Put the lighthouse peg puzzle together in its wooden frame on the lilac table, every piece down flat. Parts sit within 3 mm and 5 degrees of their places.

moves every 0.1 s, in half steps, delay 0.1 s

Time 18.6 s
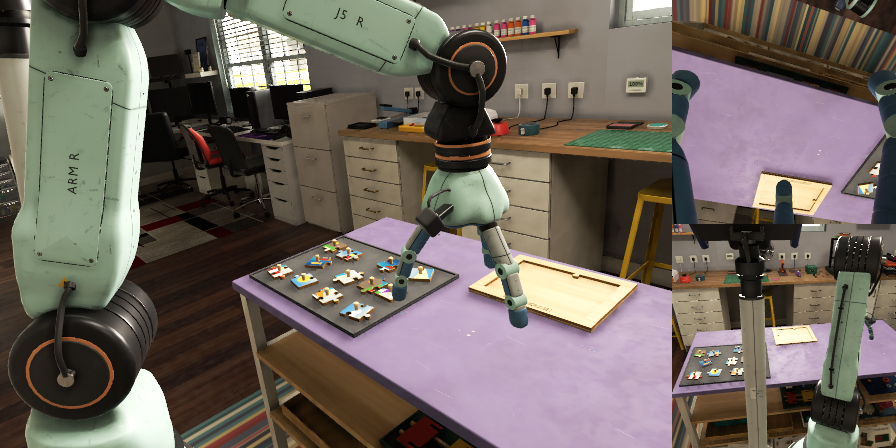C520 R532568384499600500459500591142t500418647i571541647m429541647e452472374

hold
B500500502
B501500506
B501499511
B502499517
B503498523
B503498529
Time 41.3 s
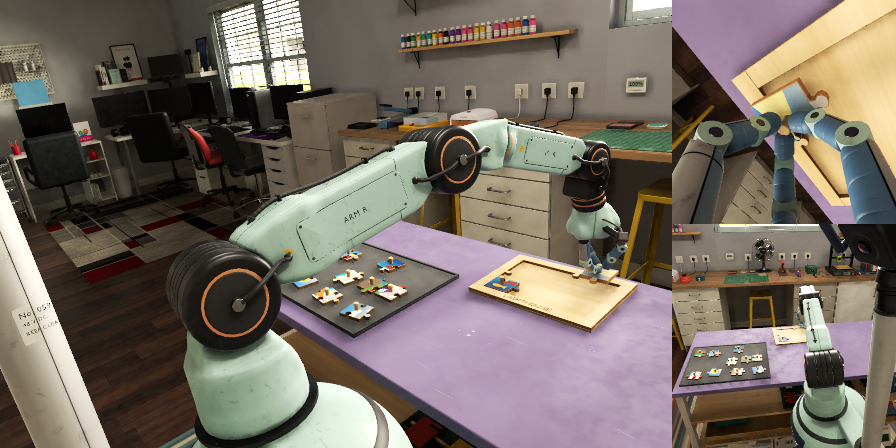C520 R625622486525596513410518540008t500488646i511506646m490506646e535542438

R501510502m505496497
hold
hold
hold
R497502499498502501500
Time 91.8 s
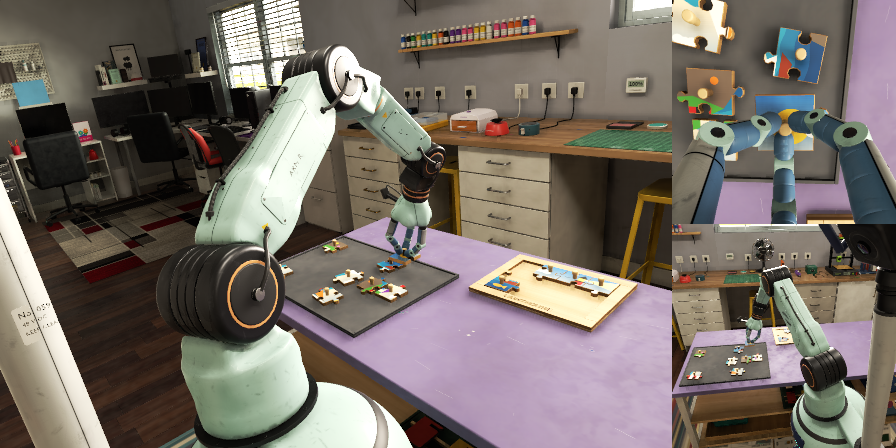C520 R531617526481595525598516512008t500489647i511506646m490506646e494508456

R614500486499568498500
R614500486499570498500
R614500486499570498500
R615500488499570498500
R613500489499570498500
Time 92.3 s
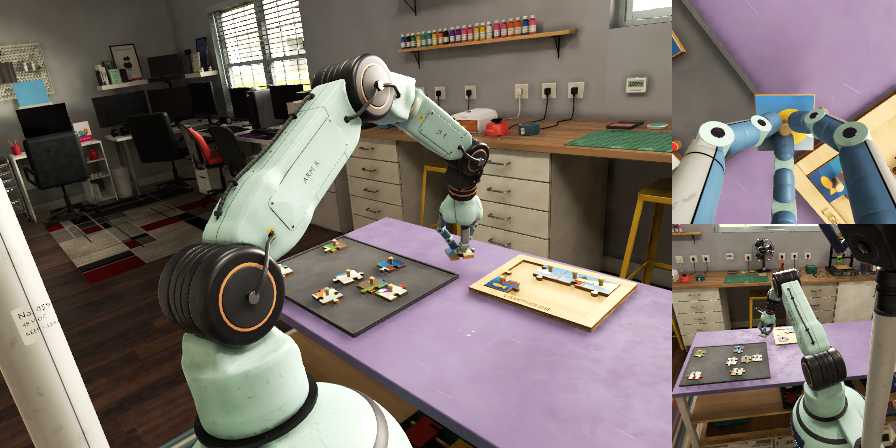C520 R563617522500596530585516450008t500489647i511506646m490506646e505513453

R615500488499570498500
R609502489499568498500
R603506490499570498500
R581516492499562498500
R556532496499548498500
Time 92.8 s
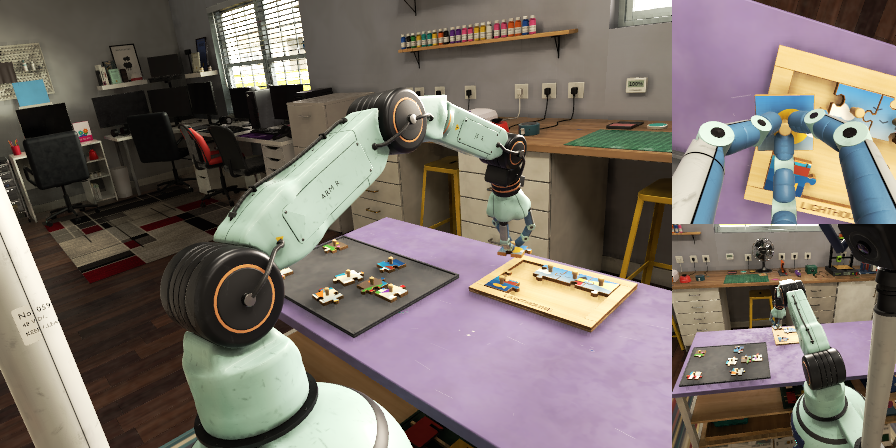C520 R593618519517596523537515408008t500489647i511506646m490506646e517527452

R531536500499530498500
R513530503
R504518503
R500510500
hold
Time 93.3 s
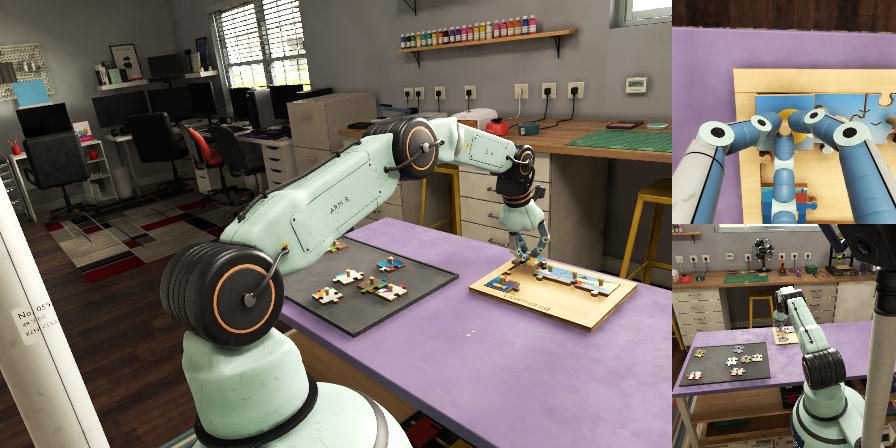C520 R599625518522596519519514403008t500489647i511506646m490506646e521539453

hold
R498502501502502499500
R497506499504504498500
R497504499502504499500
R500504500
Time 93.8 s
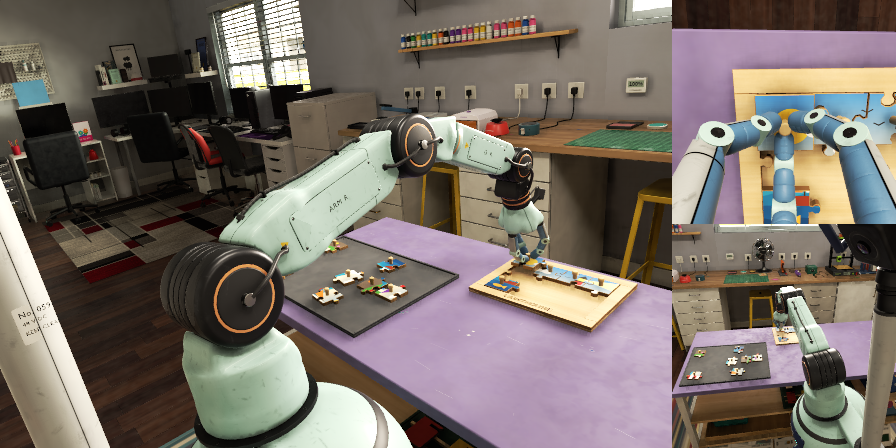C520 R598626518523595520518516403008t500489647i511506646m490506646e521537453

R501506502
R500508500
R499508498
R500508500
R500508500
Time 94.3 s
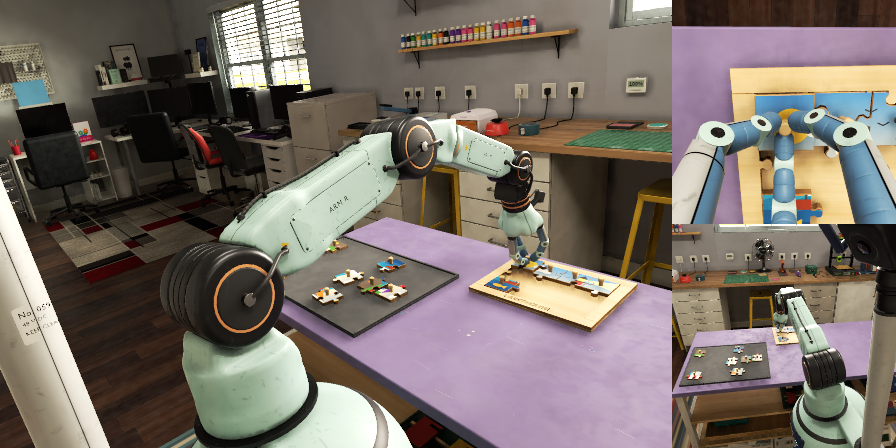C520 R598627518523595519517515403008t500489647i511506646m490506646e521538453

R500510500
hold
R500504500
R500502500
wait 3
Rt500504498i495497498m504497498
Rt500501499i498499499m501499499
Rt500499500i501501500m499501500
Rt500497500i503502500m497502500
Rt500495500i504502500m496503500
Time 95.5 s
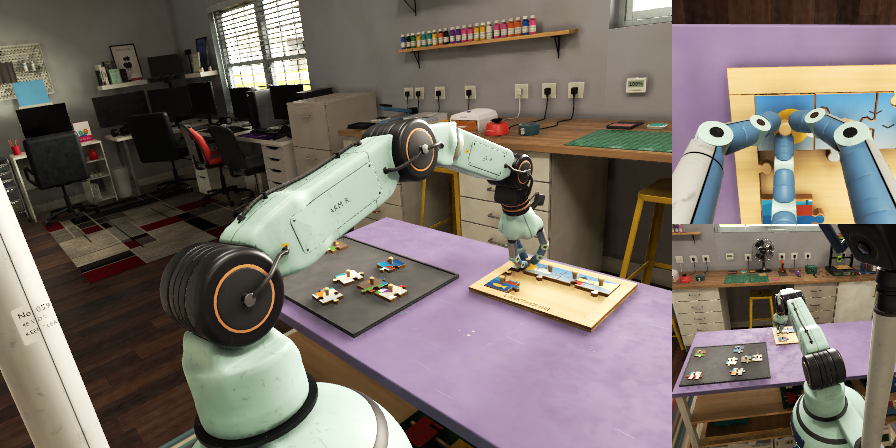C520 R598629518523595519517516403010t500488647i512507647m489506646e521539453

Rt500493500i505503500m494503500
Rt500495500i503502500m494503501
Rt500498500m494503501
R500498500m494503502
R500486500
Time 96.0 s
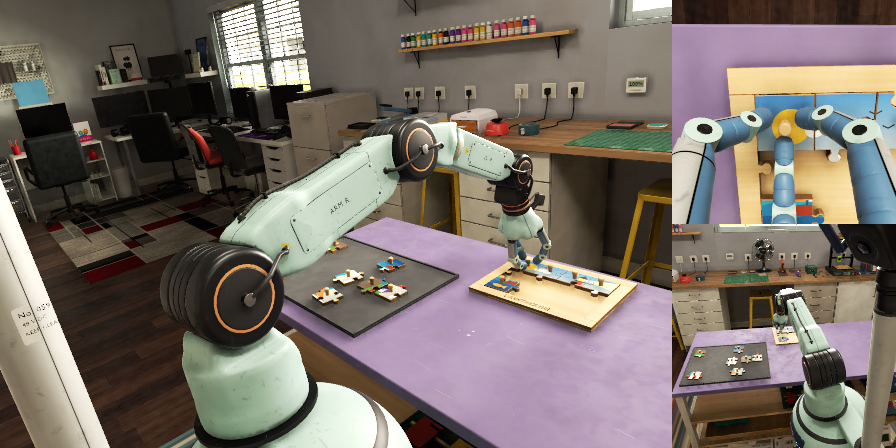C520 R598629518523595519517516403021t500481647i517510647m485509645e521539454

R496470500
R474456498498498501500m500500501
R446452496496494502500m503499500
R414466495493490504500
R389486494491488505500m502499499
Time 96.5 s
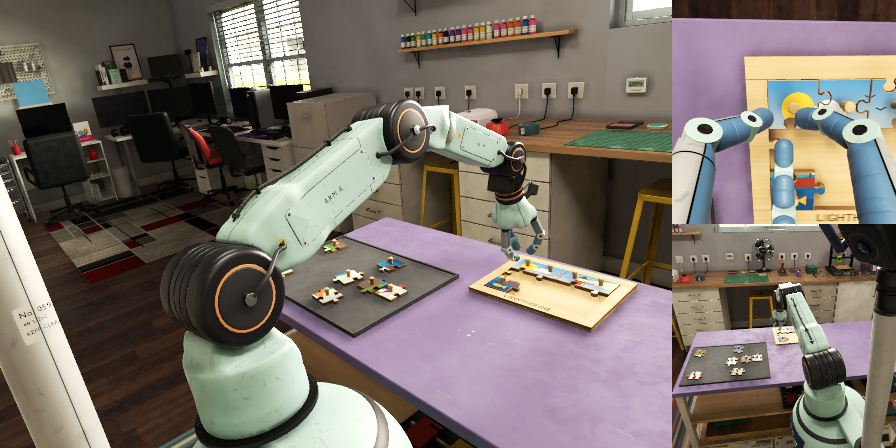C520 R593621518522596519519515403024t500481647i517510647m481511647e517529453

R377498493488486504500
R375500492489486505500
R376500491489486505500
R376500491489486505500
R376502491490486507500
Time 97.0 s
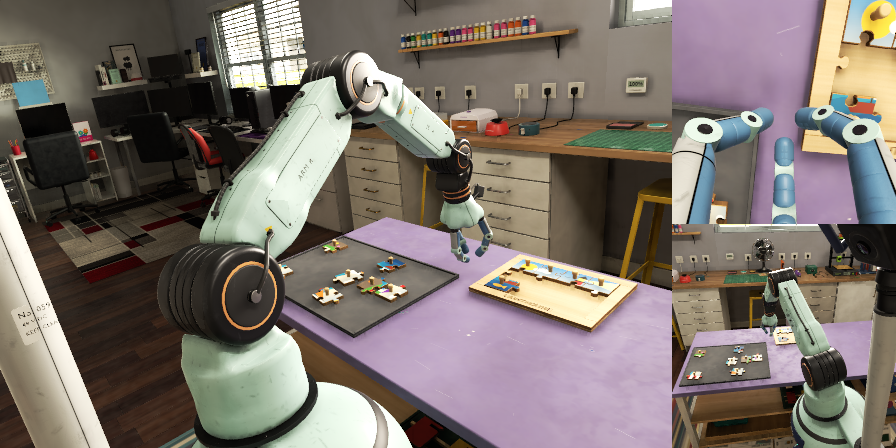C520 R561619516517598513531507405023t500481647i517510647m483510646e499510454

R379502492490486507500
R377502493490486507500
R375500492490486507500
R376500494490486507500
R377502493490486507500
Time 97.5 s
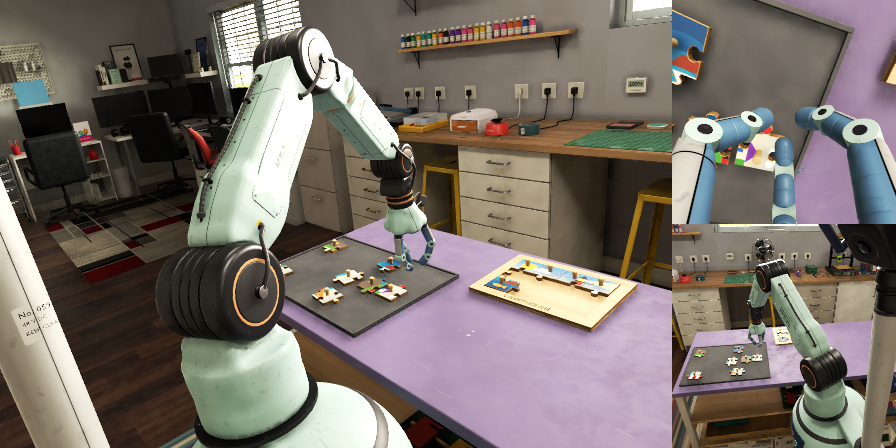C520 R527619513511599507543501410023t500481647i517510647m483510646e482499454

R379502492492486506500
R379500492492486506500
R386500493493486508500
R396502495493486508500
R414502495493490508500
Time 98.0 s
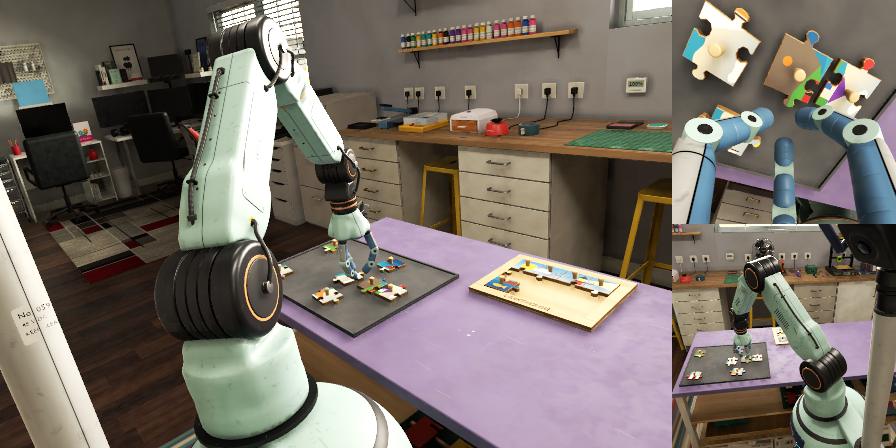C520 R494619511506600501555497416023t500481647i517510647m483510646e466494454

R433504496494492505500
R456510498497496504500
R474512498
R490508498
R498502501
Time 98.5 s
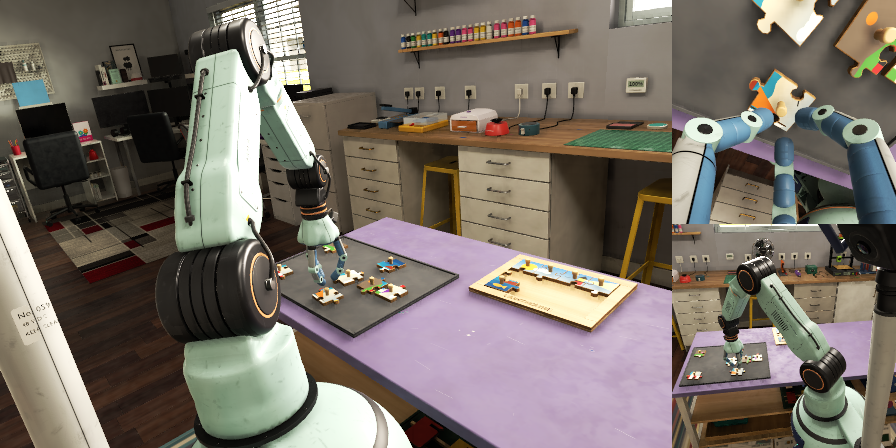C520 R478621510502600497560496420023t500481647i517510647m483510646e459494454

hold
hold
R500510500
R500520500
R500526500
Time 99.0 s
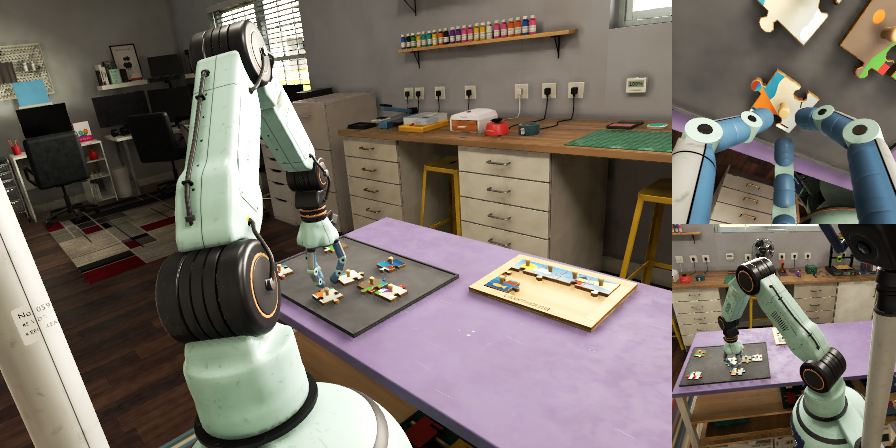C520 R478622510502600497560497420023t500481647i517510647m483510646e460495455

R500528500
R500524500
R500516500
hold
hold
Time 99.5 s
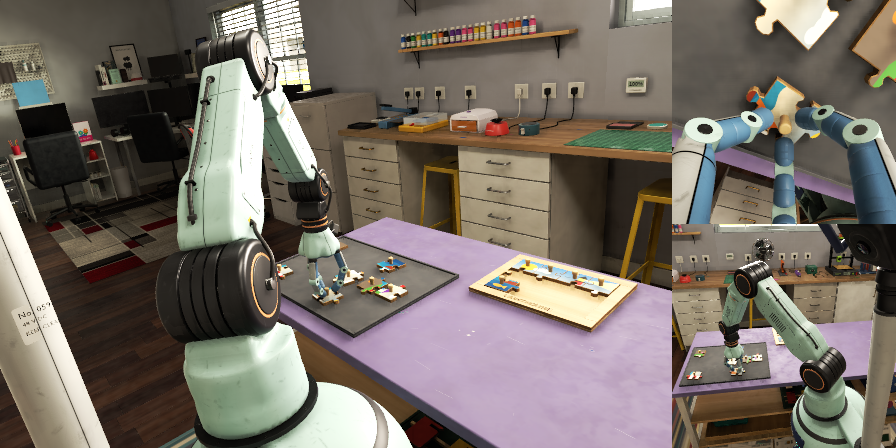C520 R478628510502600497560497420023t500481647i517510647m483510646e460498458

hold
Rt500505500i496497500m504498500
hold
Rt500505500i495497500m504497500
Rt500505500i495497500m504497500
Rt500505500i495497500m504497500
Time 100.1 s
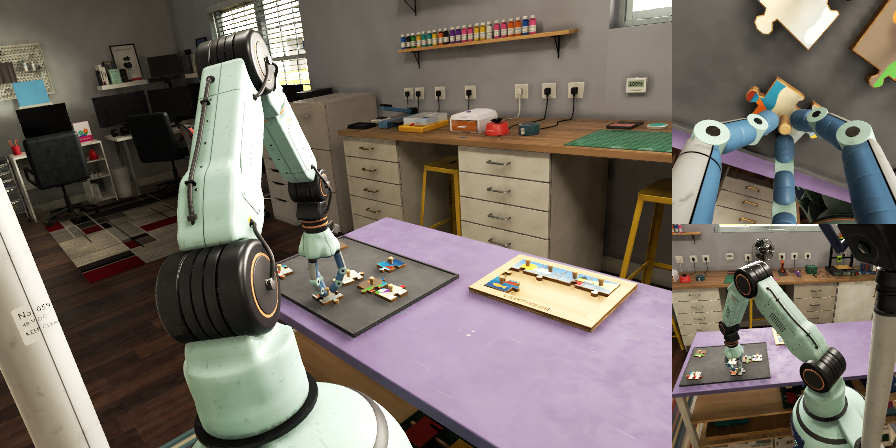C520 R478628510502600497560497420013t500486647i513507647m487507647e460498458

Rt500501500i499499500m504498500
Rt500502499i497498498m503499499
Rt500505497i492496495m506497496
R500492500i493496497m505497497
R500476500t500504498i494497497
R518458500500494500500
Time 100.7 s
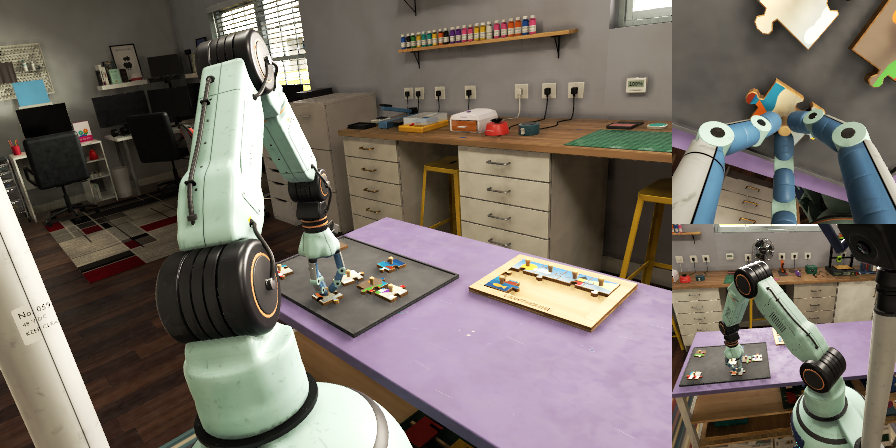C520 R478627510502600497560497420008t500489646i510506647m489506647e460498457

R545442500500482500500
R577448501500468500500
R607472499500454500500
R626494501500444500500t500504498i494496497m505497497
R632500500499442498500t500505498m506497497
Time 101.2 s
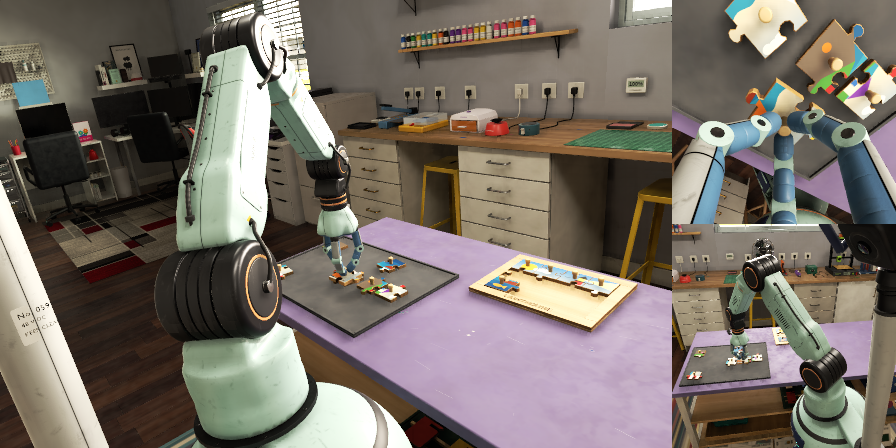C520 R493616510502600498576497436008t500489647i510506647m489506647e467493453

R631500500499444498500i493495496m507497496
R630500499499444498500
R630500499502442499500
R628500500502442499500i492496496
R630500499501444497500
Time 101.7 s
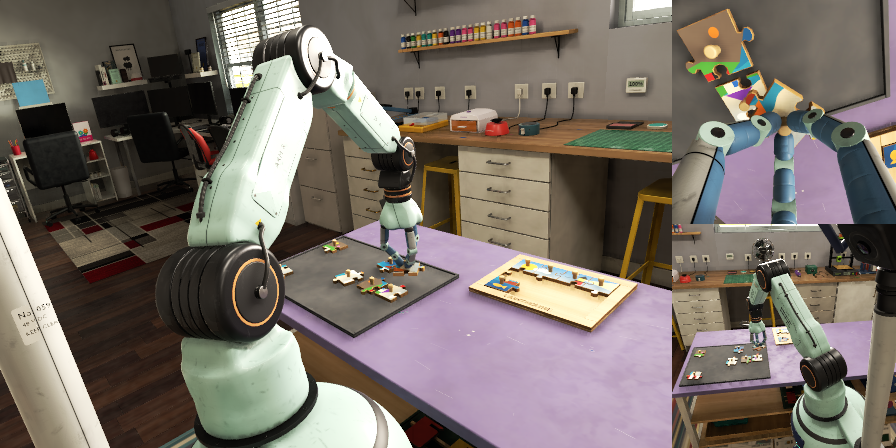C520 R529616510502600499599498484007t500489647i511505647m490506646e486501454

R632500500499442498500
R628500500499444498500
R630500499502444499500
R628502500502442499500
R619504500501442497500t500506497m505496497
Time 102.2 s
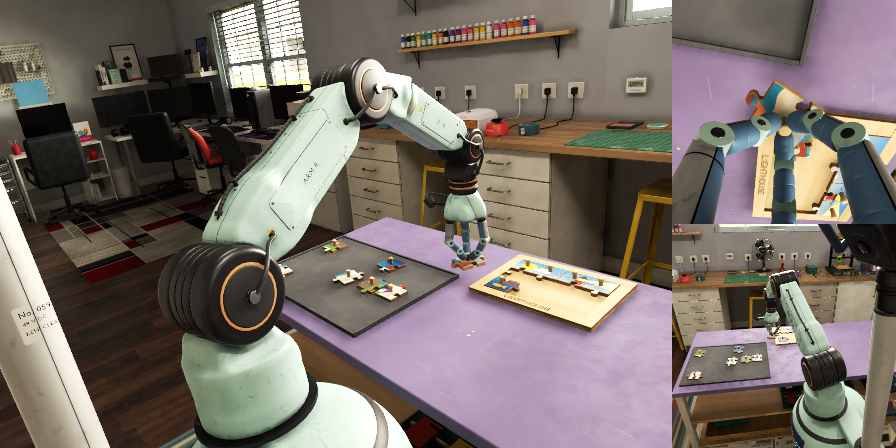C520 R565616509502600501593498537007t500489647i511506647m490506646e507516454

R599514501501450497500
R574532500501462497500
R543540500501476497500
R519532502
R504520503500498500500
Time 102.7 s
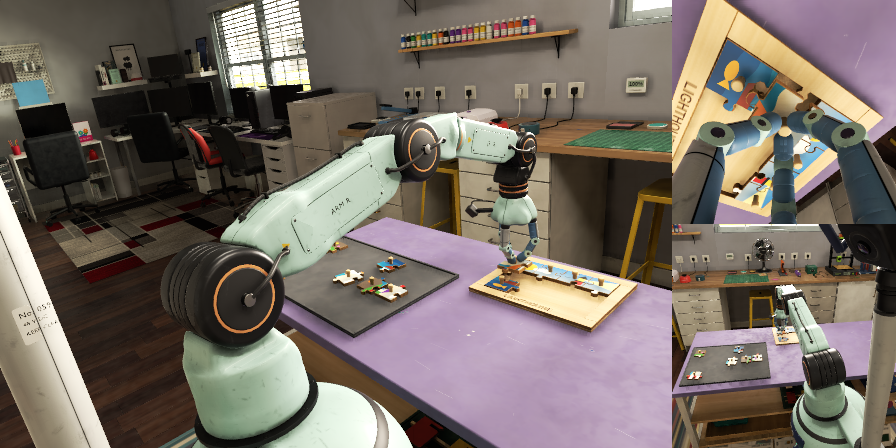C520 R589622509502600501571498571007t500489646i510506647m489506646e522541453

R499510503
R501504502502500499500
hold
hold
hold
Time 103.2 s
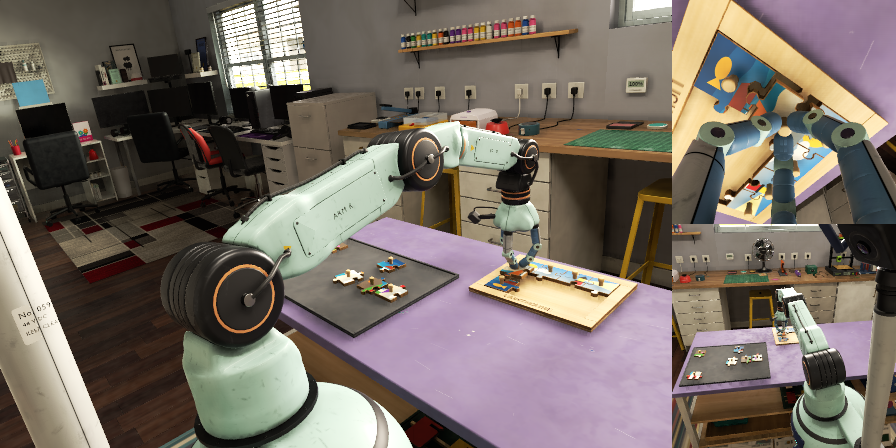C520 R589625509502600502570497571007t500489646i510506647m489506646e523543453

R496502502499500503500
R494502501501500506500
hold
R500502500
R500506500
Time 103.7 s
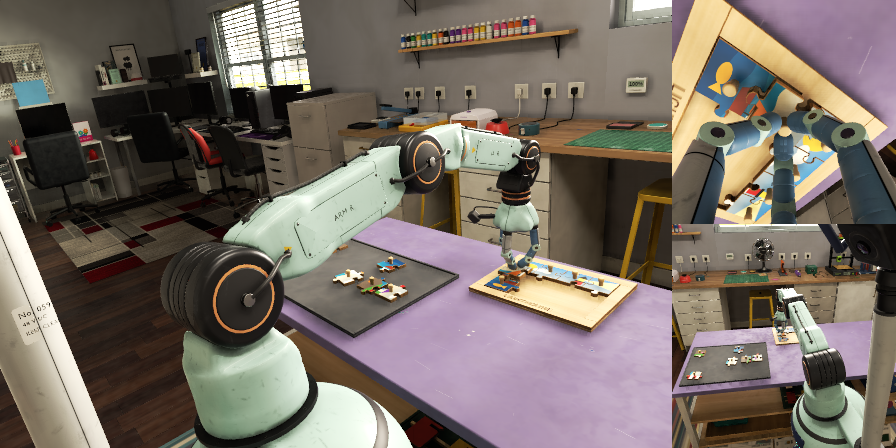C520 R588625509499600502570499571007t500489646i510506647m489506646e524544453

R500508500
R500508500
R500508500
R500510500
R500510500
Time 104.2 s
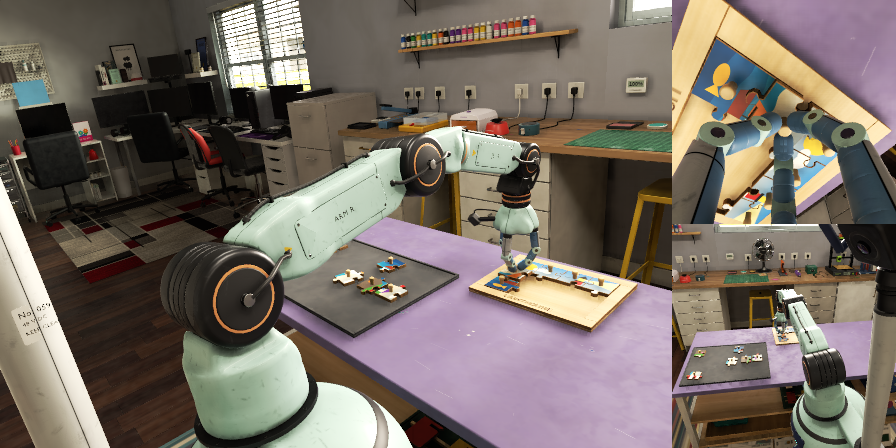C520 R588627509499600502570499571007t500489646i510506647m489506646e524546453

R500506500
R500504500
hold
Ri493494496m507497497
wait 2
Rt500503499i496497498m503498499
Rt500501500i500501500m500499500
Rt500498500i502501500m498501500
Rt500496500i504502500m496502500
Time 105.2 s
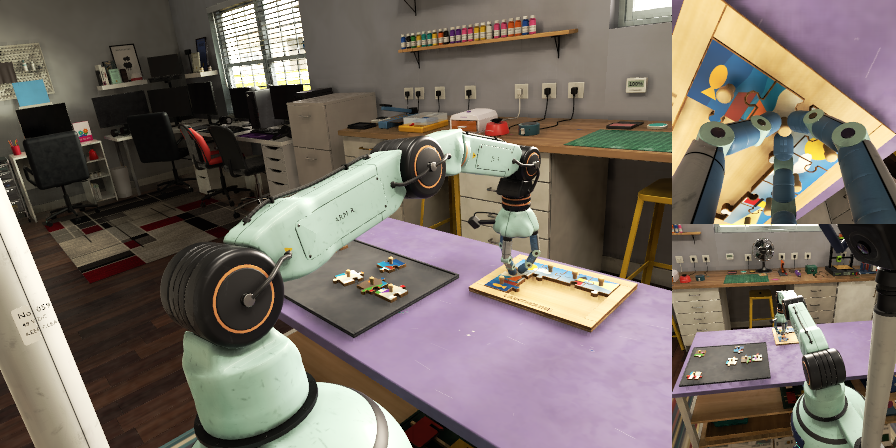C520 R588629509499600502570499571009t500488647i511506647m488506647e524546453

Rt500493500i506503500m494504500
Rt500494500i505503500m496503500
Ri503502500
hold
R500490500
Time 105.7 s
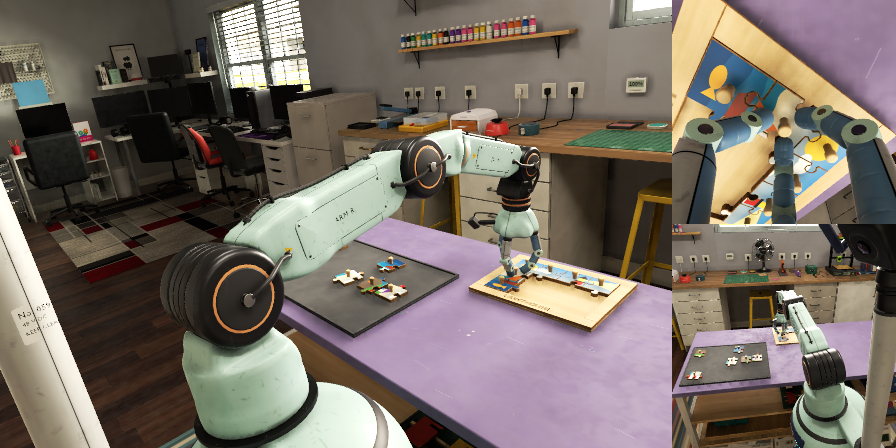C520 R588629509499600502570499571022t500481647i517510647m483510647e524546453

R500474500
R485460510501504502500
R460454527503510501500
R431462549504518500500
R409480563507524501500
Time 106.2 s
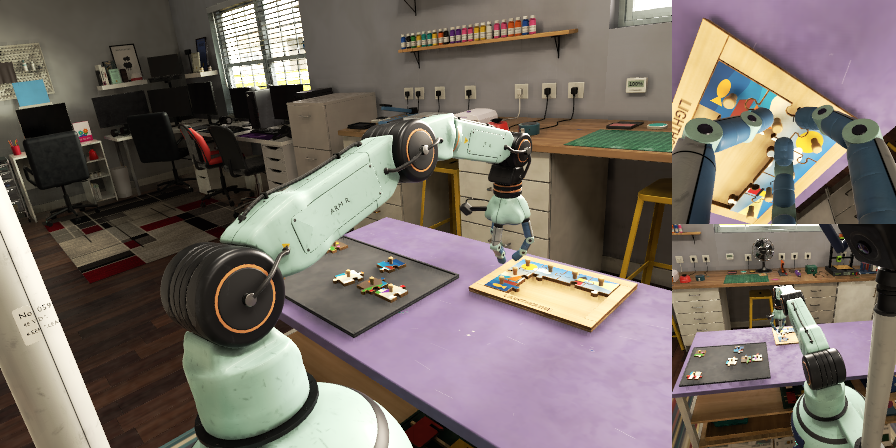C520 R583620513499600504574498568023t500481647i517510647m483510647e521539454

R395494572508528503500
R395500572508530503500
R393500573508530503500
R393500575509530504500
R396500574511528503500
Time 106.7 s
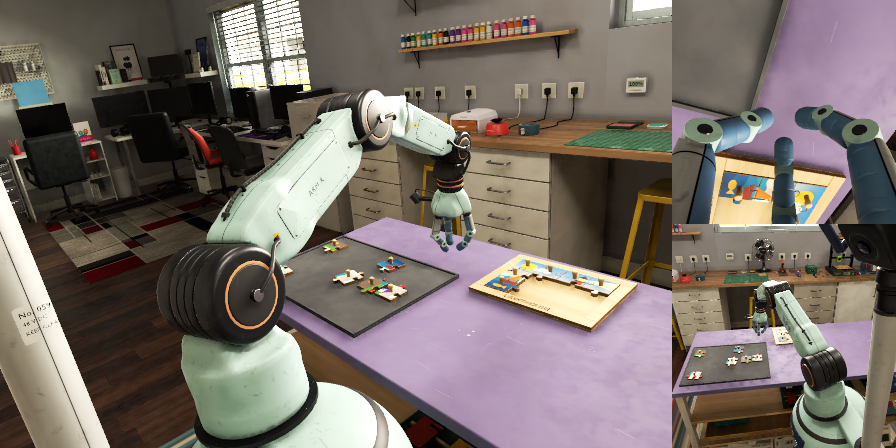C520 R554619533500599512589495545023t500481647i517510647m483510647e505526462

R395500572511528503500
R393498573509530504500
R393500575510530506500
R396500574510528506500
R393500573510528506500
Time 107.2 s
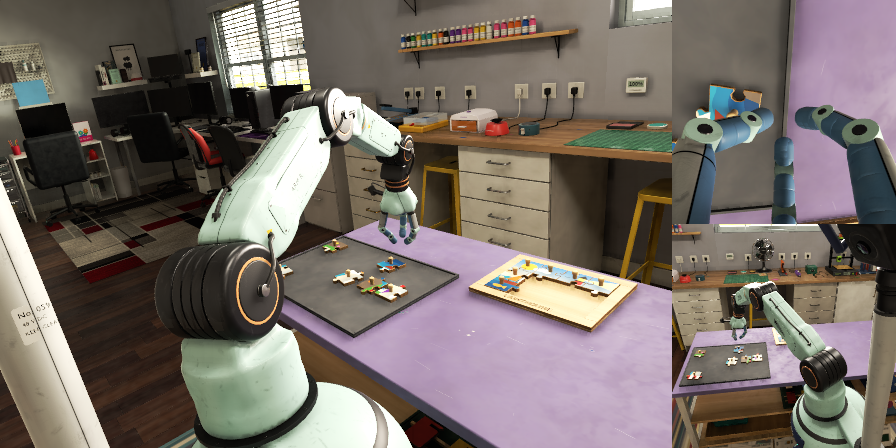C520 R525619554501598520598495518023t500481647i517510647m483510647e489524469

R395500572510528506500
R393500573511528508500
R397500571511528508500
R402500568509530509500
R414502560509526509500
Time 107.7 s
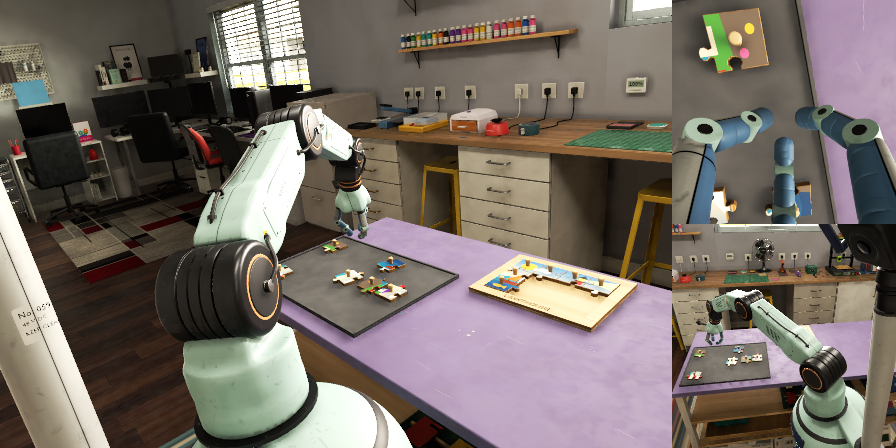C520 R497619574502596528600501491023t500481647i517510647m483510647e475530476

R431504549508518507500
R448506535506512504500
R466512522
R484510513
hold
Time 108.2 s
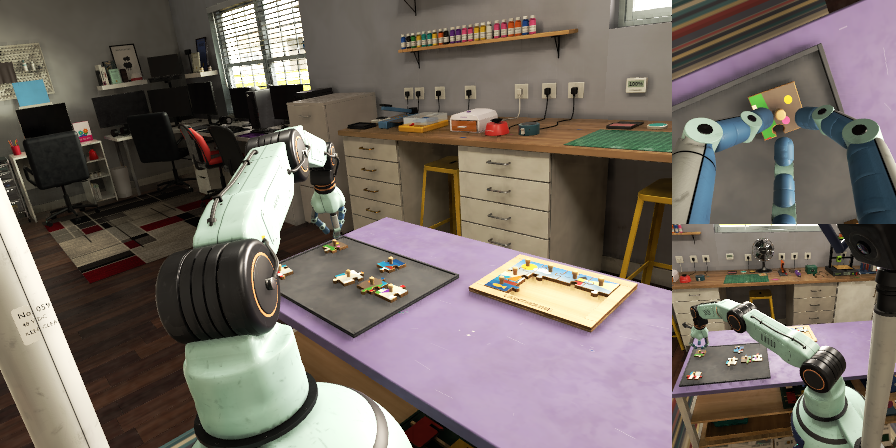C520 R482621584502595532597505478023t500481647i517510647m483510647e467541480

hold
R500500500
hold
R500506500
R501516502
R502526504
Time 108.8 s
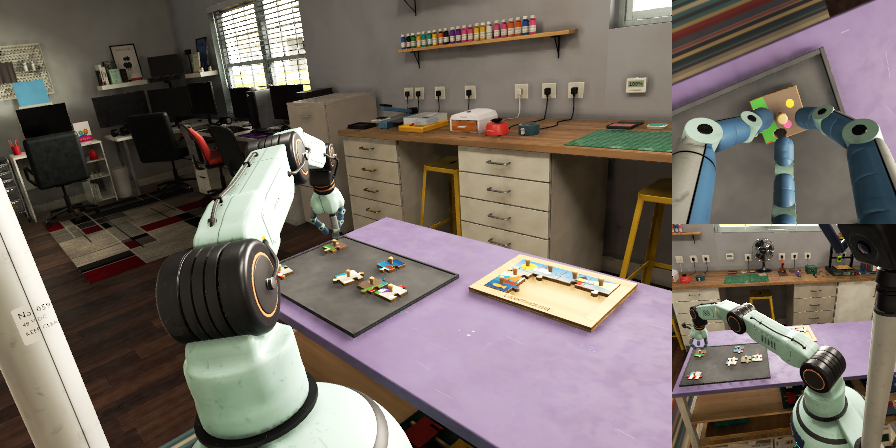C520 R482621585502595533597505478023t500481647i517510647m483510647e467543480

R500530504
R501528502
R500522500
R500510500
R500504500
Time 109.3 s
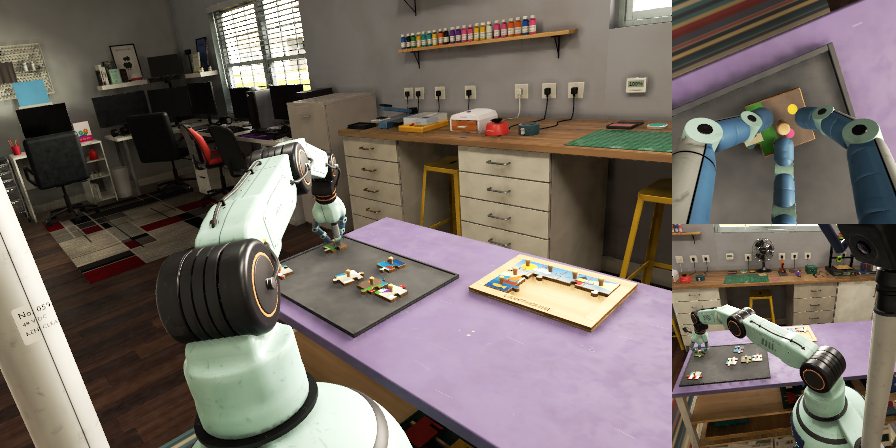C520 R482628585502595533597505478023t500481647i517510647m483510647e467548481

hold
hold
Rt500505500i495497500m504498500
hold
Rt500505500i495497499m504498500
Rt500505500i494497499m504497500
